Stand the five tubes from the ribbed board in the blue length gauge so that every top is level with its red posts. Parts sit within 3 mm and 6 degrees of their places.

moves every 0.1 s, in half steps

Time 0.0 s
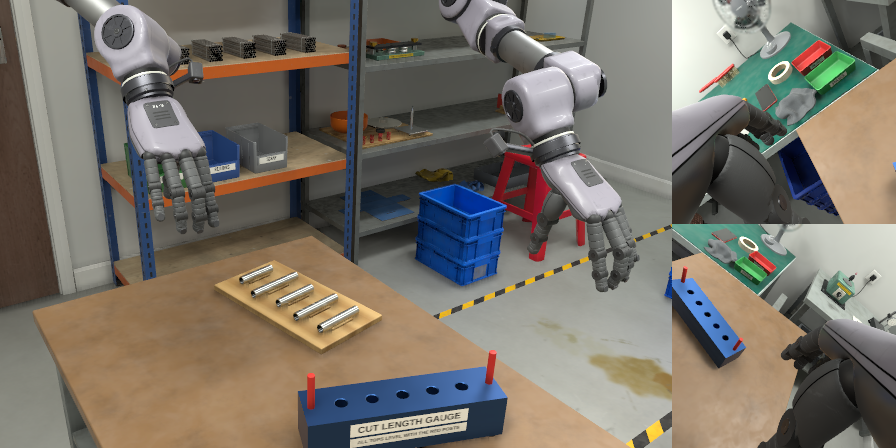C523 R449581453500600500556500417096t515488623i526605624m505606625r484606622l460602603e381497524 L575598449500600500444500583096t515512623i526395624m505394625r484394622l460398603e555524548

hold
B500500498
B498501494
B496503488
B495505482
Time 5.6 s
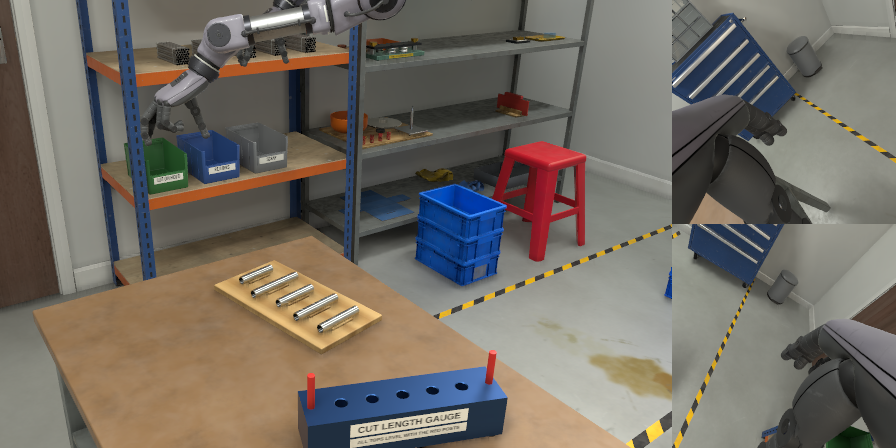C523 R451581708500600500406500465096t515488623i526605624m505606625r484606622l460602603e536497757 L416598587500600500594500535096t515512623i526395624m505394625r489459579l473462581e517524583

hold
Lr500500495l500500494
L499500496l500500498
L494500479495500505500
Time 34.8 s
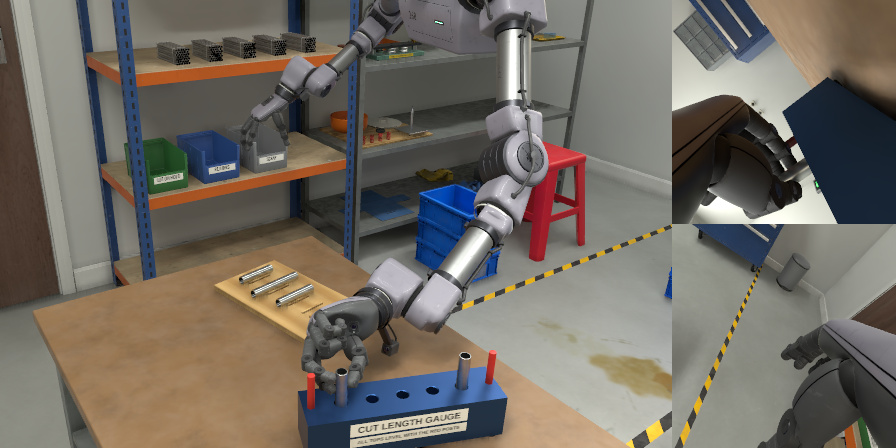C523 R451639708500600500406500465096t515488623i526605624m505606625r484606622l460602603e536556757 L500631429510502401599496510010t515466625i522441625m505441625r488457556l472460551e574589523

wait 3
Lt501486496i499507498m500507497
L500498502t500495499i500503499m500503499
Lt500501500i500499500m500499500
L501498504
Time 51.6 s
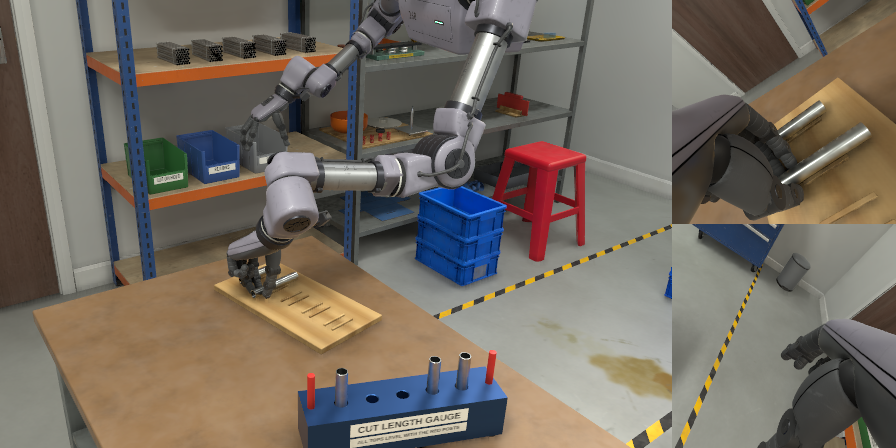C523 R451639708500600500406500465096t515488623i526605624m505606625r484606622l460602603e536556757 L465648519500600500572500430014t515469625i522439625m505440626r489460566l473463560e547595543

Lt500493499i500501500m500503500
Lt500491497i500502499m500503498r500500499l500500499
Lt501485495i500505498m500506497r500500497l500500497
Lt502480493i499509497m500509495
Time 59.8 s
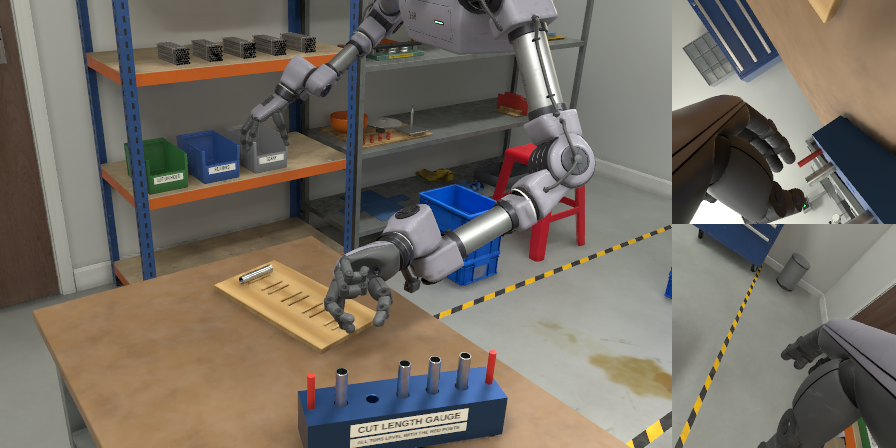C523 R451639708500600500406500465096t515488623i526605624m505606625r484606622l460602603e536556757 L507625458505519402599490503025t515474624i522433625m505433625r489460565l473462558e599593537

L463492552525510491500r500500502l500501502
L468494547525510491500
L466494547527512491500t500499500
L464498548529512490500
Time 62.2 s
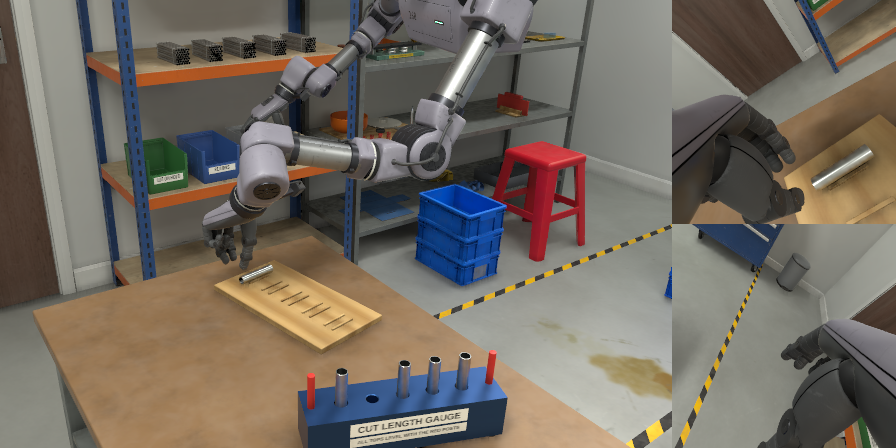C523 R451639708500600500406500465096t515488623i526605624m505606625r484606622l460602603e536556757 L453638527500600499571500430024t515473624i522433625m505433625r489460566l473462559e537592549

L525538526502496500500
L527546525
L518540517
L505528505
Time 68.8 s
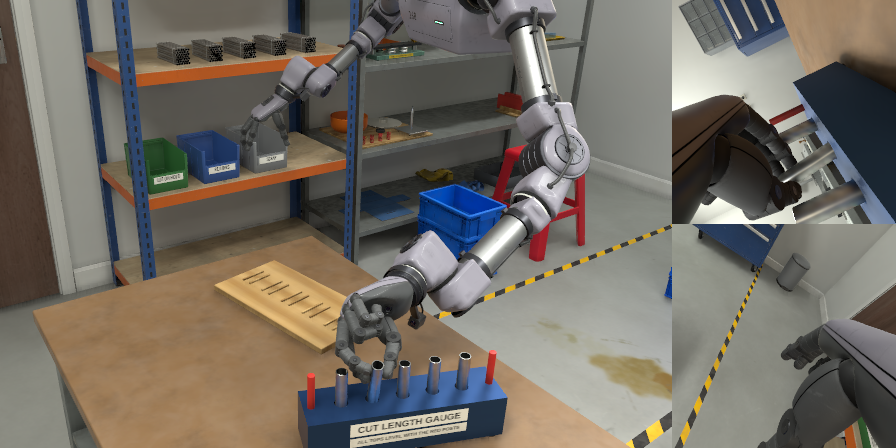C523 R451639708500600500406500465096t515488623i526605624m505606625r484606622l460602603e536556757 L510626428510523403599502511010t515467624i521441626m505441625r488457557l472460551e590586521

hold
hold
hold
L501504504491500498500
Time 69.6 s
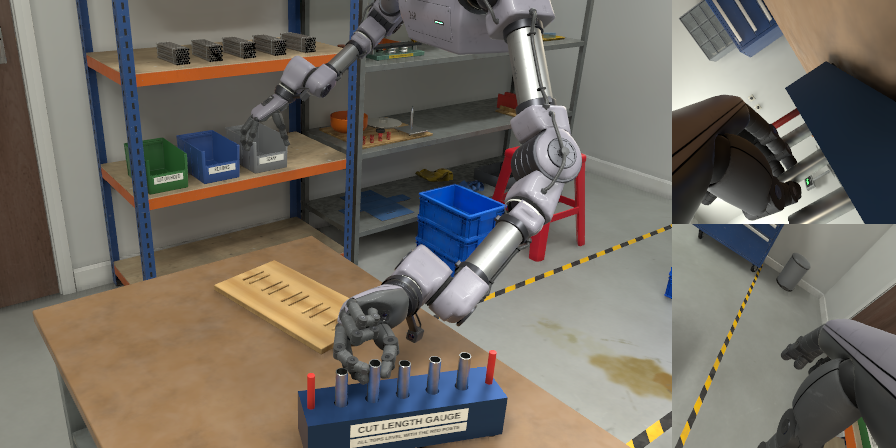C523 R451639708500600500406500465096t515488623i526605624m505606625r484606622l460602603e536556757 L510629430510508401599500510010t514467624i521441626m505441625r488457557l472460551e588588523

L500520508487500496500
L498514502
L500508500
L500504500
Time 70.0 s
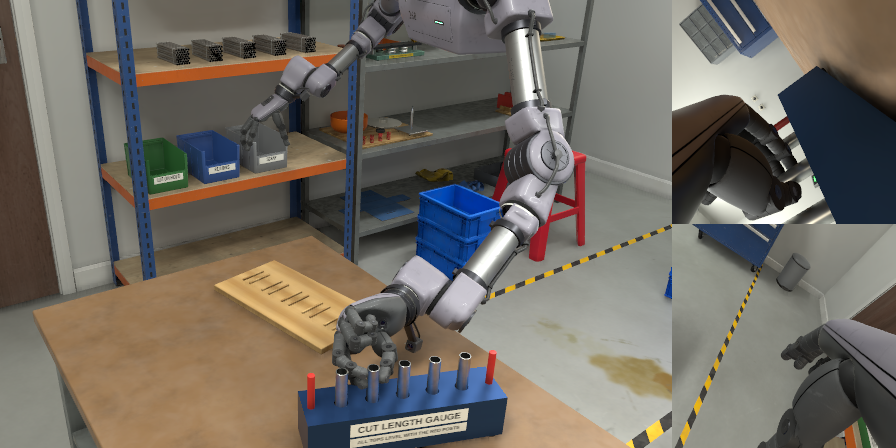C523 R451639708500600500406500465096t515488623i526605624m505606625r484606622l460602603e536556757 L510631431511504401599500511010t514467624i521441626m505441625r488457557l472460551e585589524

hold
hold
Lt502486496i499508498m500506498r500500499
L502500502t501495499i500503499m500502499r500500499
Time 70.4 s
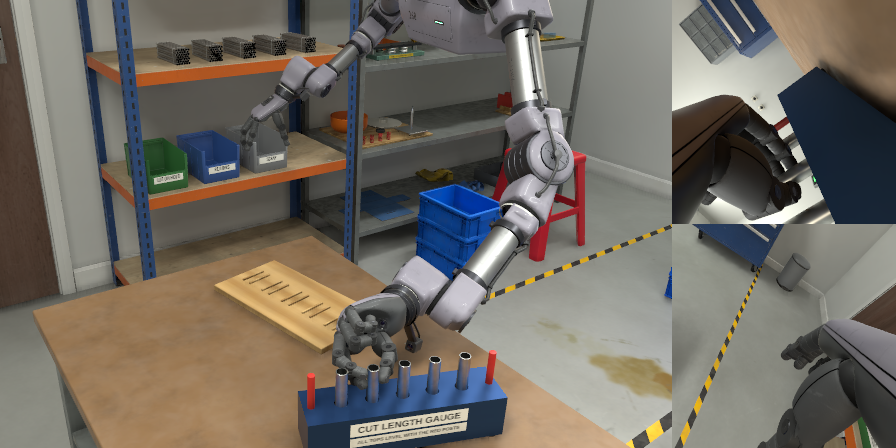C523 R451639708500600500406500465096t515488623i526605624m505606625r484606622l460602603e536556757 L510631431511504401599500511011t514467624i521441626m505441625r488457556l472460551e585589524

L500500502t500501500i500499500m500499500r500500501
L501500504r500500501
L498498511i500499500m500499500
L497494519t500501500i500499500m500499500
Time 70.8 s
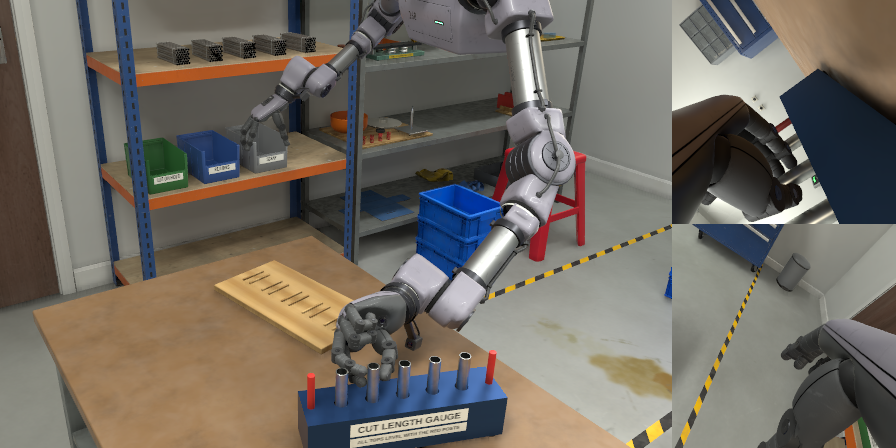C523 R451639708500600500406500465096t515488623i526605624m505606625r484606622l460602603e536556757 L510631433511504401599499511014t514469624i522440626m505439625r488457557l472460551e586589525

L497488529t500503500i500497500m500497500
L499480535t500505500i501493500m500494500r500501502l500501502
L503470546t501504500r500502505l501502505
L509460557r500502507l501502506
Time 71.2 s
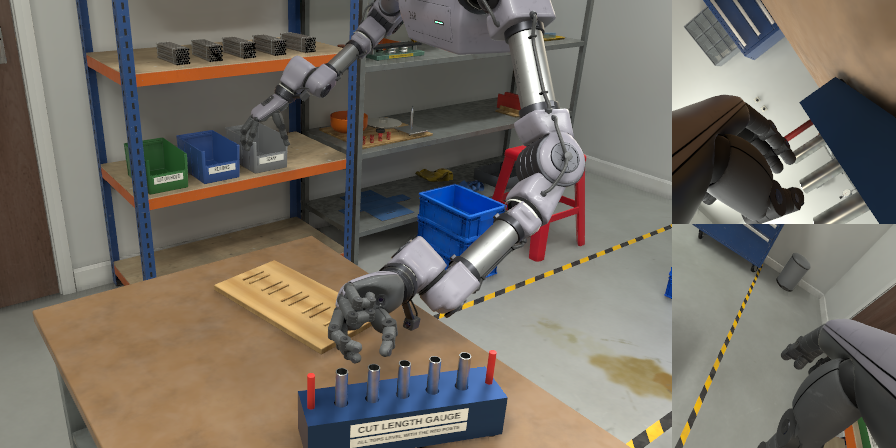C523 R451639708500600500406500465096t515488623i526605624m505606625r484606622l460602603e535556757 L510625441510504401599499510024t515473625i522433626m505434625r488459560l473461555e591591528

L521452567r500502506
L531450565r500501504l500501503
L535450556
L535456544r500500501
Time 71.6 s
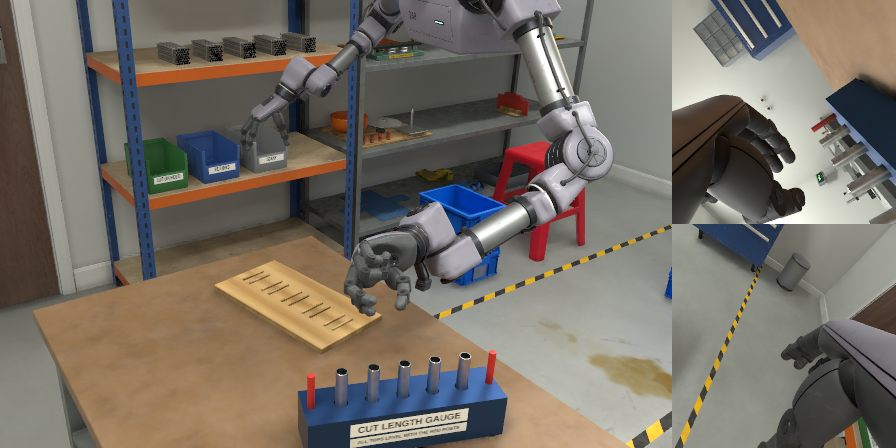C523 R451639708500600500406500465096t515488623i526605624m505606625r484606622l460602603e535556757 L516615454510505401599499510025t515473624i522433626m505433625r489460565l473463559e605589533

L528468531r500500501l500500501
L520480519
L510490508
hold
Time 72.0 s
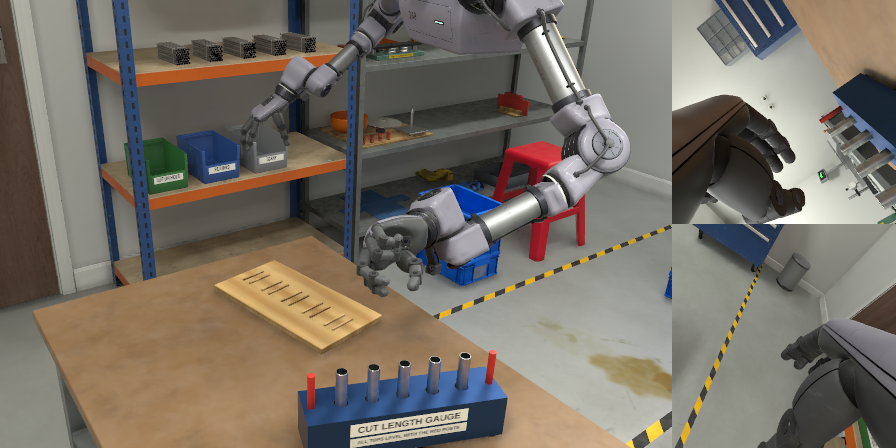C523 R451639708500600500406500465096t515488623i526605624m505606625r484606622l460602603e535556757 L520612458510504401599499510025t515473624i522433626m505433625r489460566l473463559e612586532

hold
L498500500
hold
hold
hold
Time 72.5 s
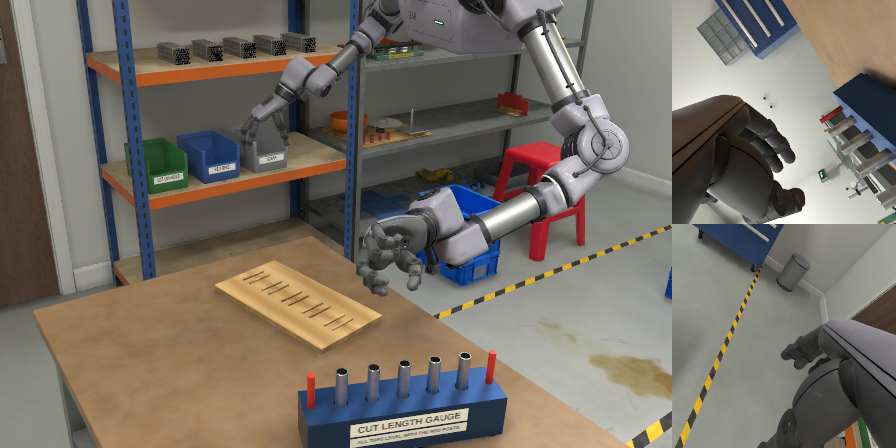C523 R451639708500600500406500465096t515488623i526605624m505606625r484606622l460602603e536556757 L519612458511504401599499511025t515473624i522433626m505433625r489460566l473463559e612586533

hold
hold
hold
hold
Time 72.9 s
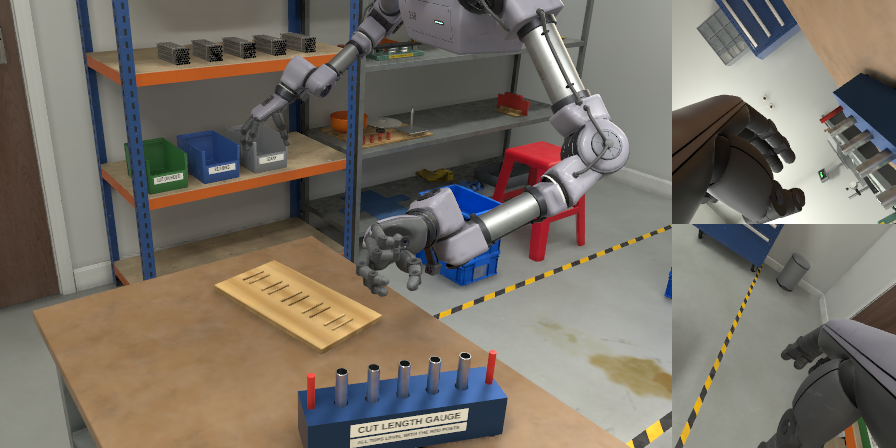C523 R451639708500600500406500465096t515488623i526605624m505606625r484606622l460602603e536556757 L519612458511504401599499511025t515473624i522433626m505433625r489460566l473463559e611586533

hold
hold
hold
hold
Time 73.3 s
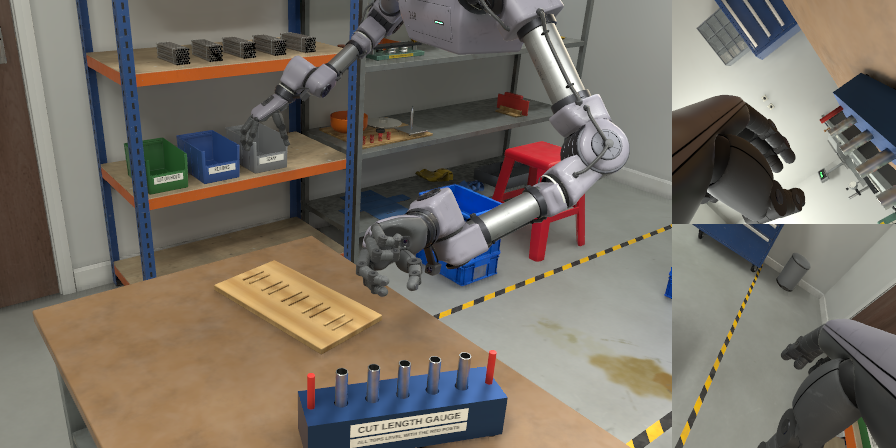C523 R451639708500600500406500465096t515488623i526605624m505606625r484606622l460602603e536556757 L519612458511504401599499511025t515473624i522433626m505433625r489460566l473463559e611586533

done
